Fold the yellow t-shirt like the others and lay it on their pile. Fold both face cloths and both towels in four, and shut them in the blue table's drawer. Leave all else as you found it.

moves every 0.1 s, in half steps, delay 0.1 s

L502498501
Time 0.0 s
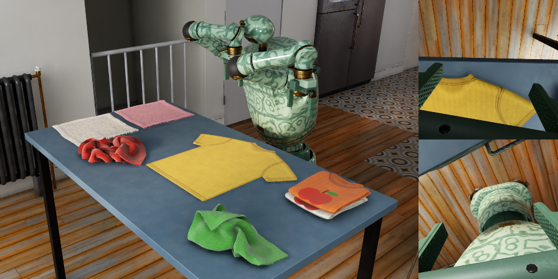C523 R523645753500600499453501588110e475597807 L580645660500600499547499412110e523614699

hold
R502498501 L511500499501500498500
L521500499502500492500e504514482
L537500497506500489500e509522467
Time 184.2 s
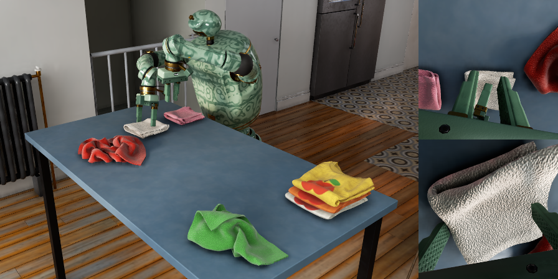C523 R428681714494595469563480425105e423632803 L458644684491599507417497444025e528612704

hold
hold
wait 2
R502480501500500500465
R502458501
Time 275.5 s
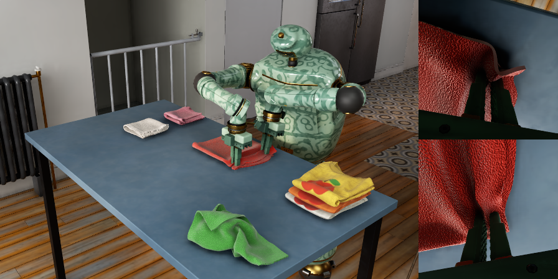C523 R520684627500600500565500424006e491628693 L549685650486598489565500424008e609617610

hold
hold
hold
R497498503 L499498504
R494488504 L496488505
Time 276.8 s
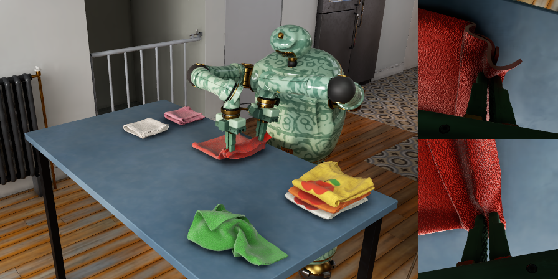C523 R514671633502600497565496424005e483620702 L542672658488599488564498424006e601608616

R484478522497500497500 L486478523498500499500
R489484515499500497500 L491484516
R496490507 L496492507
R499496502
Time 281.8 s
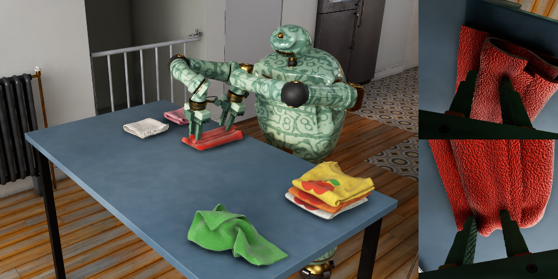C523 R481676674491599510564514424030e463620738 L511677698471596507563524426031e570620638

R497464503 L499464502
R499470502 L500470500
R500478500 L501478503
R502488501 L501488503
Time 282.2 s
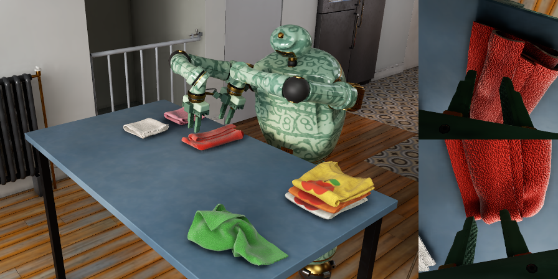C523 R480669675491599510564514424030e464616738 L510670699471595507563525426031e571616638

hold
hold
hold
R506498494500500500478 L506498494498500499477
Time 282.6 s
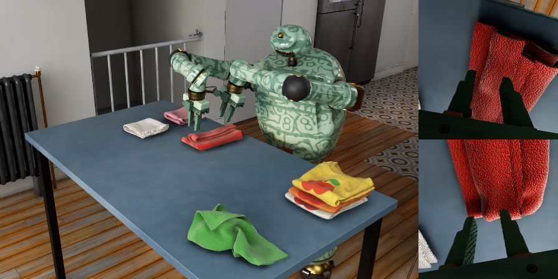C523 R480668675491599511564514424030e464616738 L510669699471596507563525426031e571616638

R513500485502500501500 L511500485
R523502476 L517502474
R526504471503500503500 L521504467
R529504467503500503500 L524506466499500497500
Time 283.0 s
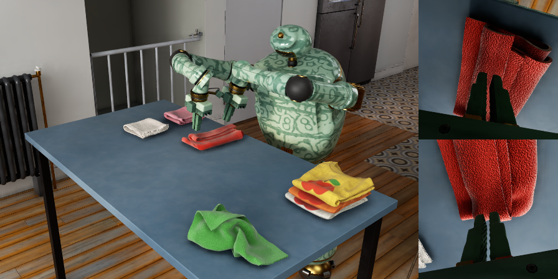C523 R484668670490599512564516424006e466615732 L514669694472596507563524426006e574616634

R529508467503500503500 L523508468497500497500
R528514471503500503500 L521512469
R525520474504500506500 L521518469496500499500
R518528483 L514530475
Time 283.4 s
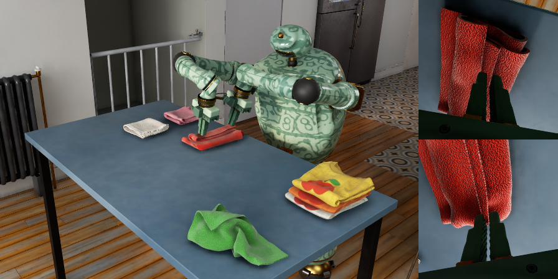C523 R490672664487598515563520425006e470616722 L518672687473596505563522425006e579616628

R513538492 L509538486
R508542496 L502542492
R507542498 L500542494
R504534499 L499534497
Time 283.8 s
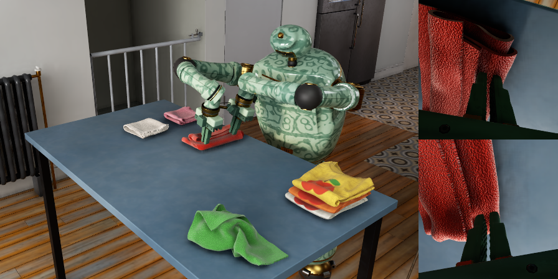C523 R492680662487598516563521425006e470621719 L519681684473596504563521425006e579621626

R502524501 L500524500
R499514502 L501516503
hold
hold
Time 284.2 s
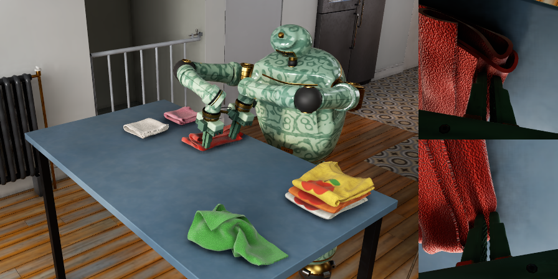C523 R493683662487598516563521425005e469623719 L519684684473596504563521425006e579623626

hold
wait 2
R491504508500500500525 L494504511501500498524e489512507
R486502517 L490502518e483510513
R489498513 L493504515501500498500
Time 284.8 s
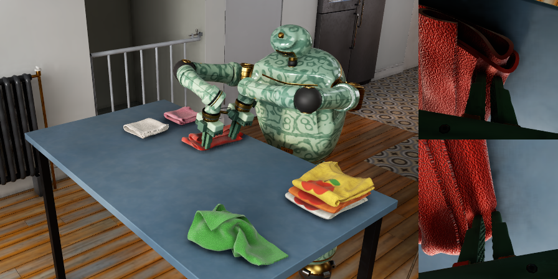C523 R492683663487598516563521425030e468623721 L518683685473596504563521425029e578623627

R494498504
hold
hold
hold
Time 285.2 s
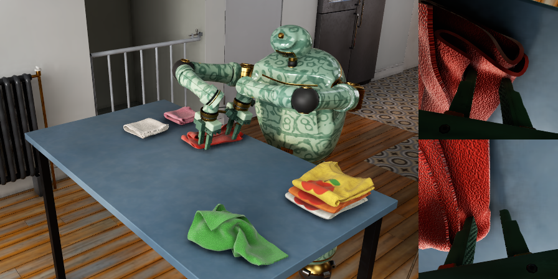C523 R491683664487598516563521425030e468623721 L517683686473596504563521425030e577623628

hold
R493498510500498500525 L492504512503500499525
R486496518 L485502520
L488502517500500500500
R496498505
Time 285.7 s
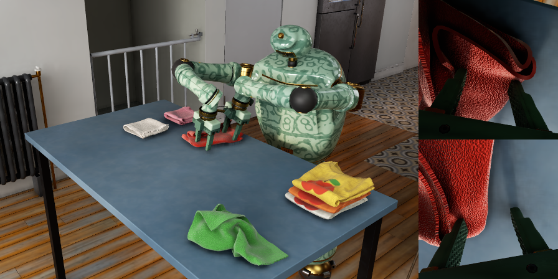C523 R488683667487598516563521425055e467622724 L515683688474596504563520425055e575623630

hold
hold
hold
hold
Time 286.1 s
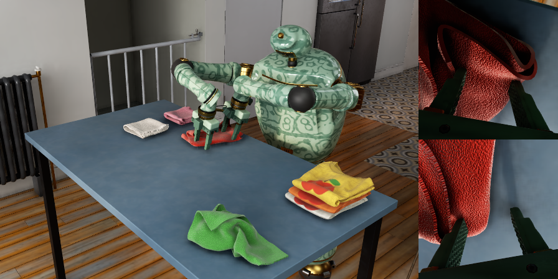C523 R488683667487598516563521425055e467622724 L515683688474596504563520425055e575623630

hold
hold
R500500500
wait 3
R493498510500500500525 L493502510502500501525
R486496517 L486500518
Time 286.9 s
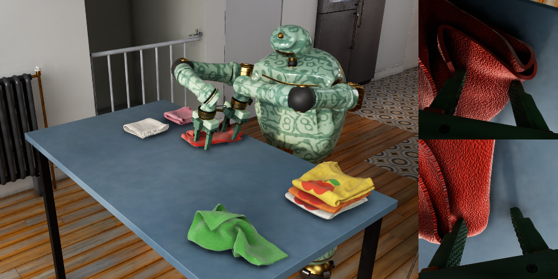C523 R488683667487598516563521426070e467622725 L515683689474596504563521425055e574623631

R489496513 L488500517
R496498507
hold
hold
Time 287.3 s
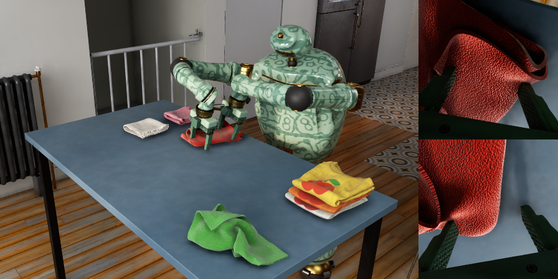C523 R486682669487598516563521425080e466622727 L513682691473596505563521425079e573623633

hold
hold
hold
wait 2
R491496510500500500528 L493502510500500500529
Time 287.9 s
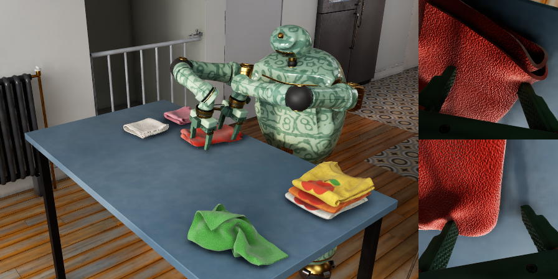C523 R486682669487598516563521425080e466622727 L513683691473596505563521425079e573623633

R484494518 L486500518
R489496515 L488500517
hold
R500500500
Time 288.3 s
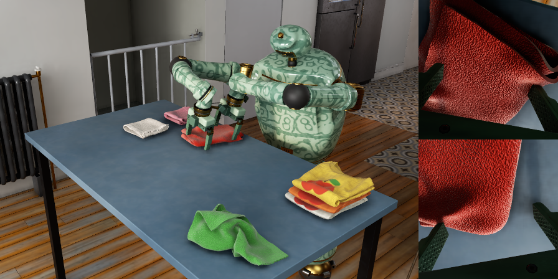C523 R484681672487598516563521425108e465622730 L511682693474596504563520425108e571622635

hold
L499504502
hold
hold
R500484500 L499490502502500501460
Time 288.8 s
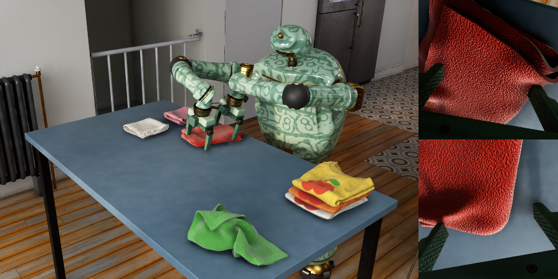C523 R484682672487598516563521425108e465622730 L511682693474596504563520425108e571622636

R500468500 L499474502502500501460
R502450501498500499500 L502452501501500503460
R500440500 L505438497500500500485
R492442498496500499500 L520440490498500499500
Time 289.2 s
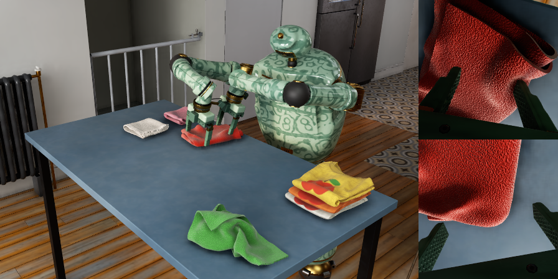C523 R484674672487598515563520425108e466616731 L511675693474596504563521425060e572617636

R487452496492500498500 L535450478497500497500
R483460494492500499500 L543456470497500497500
R481464494494500500500 L546460467497500497500
R481468494494500498500 L548464463497500497500
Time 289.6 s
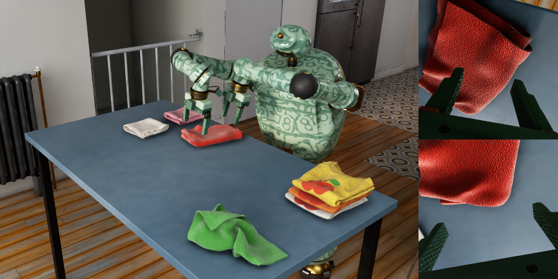C523 R481665671488599511564516425108e466613734 L517665689475597503563518425061e577611632

R479468493494500498500 L546466460
R481468494496500499500 L545468460497500497500
R481468494496500501500 L542470455497498497500
R482468496494500500500 L539472452497496495500e543488476
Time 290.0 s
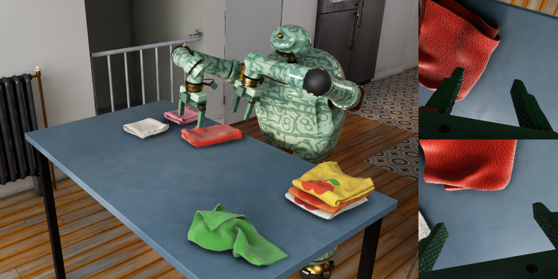C523 R476657669489599507564512424108e467609736 L528657679477597501563516424061e590605624

R484466497492500499500 L534472446496492494500e545488477
R485466495492500499500 L533474443496486492500
R487468496492500499500 L533476443496482492500
R487468496494500500500 L532476441494480492500
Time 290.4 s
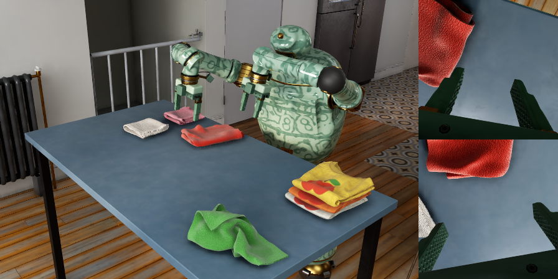C523 R473650668490599501564508424108e467607738 L535651667481598497570512429061e600602620

R489470496494500500500 L530478440494480492500
R489472496493500502500 L528480440496482492500
R490472497491500501500 L528482438496482492500
R490474497492498499500 L527484437496482492500
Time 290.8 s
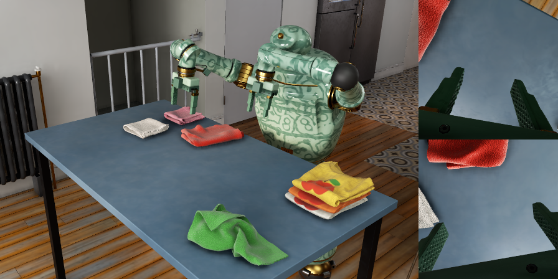C523 R470644667489599496564504423108e467605740 L542647654487599492579506439061e609599618

R492476499494498500500 L523486440496482494500
R494480500496500501500 L518490451497486495500
R496484499496500501500 L514492464497490495500
L508496482
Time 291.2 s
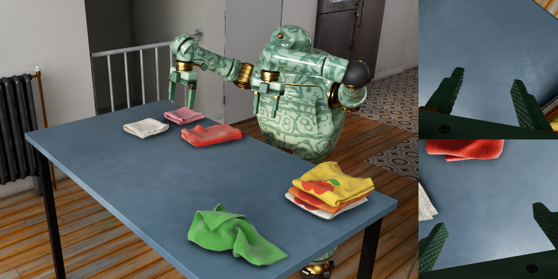C523 R468639666489599492565500424108e468604741 L546644642492599489586501449061e615598617

L502498494
hold
hold
hold
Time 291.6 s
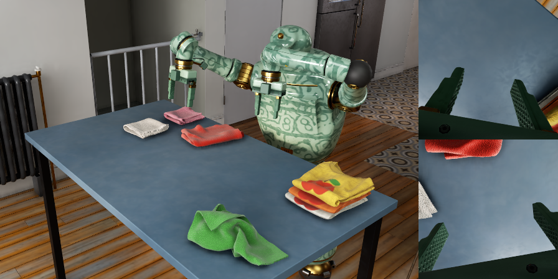C523 R468639666489599491565500424108e468604741 L547644641493599488587500450061e615597617

hold
L501498503
L503498503
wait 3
B501501499
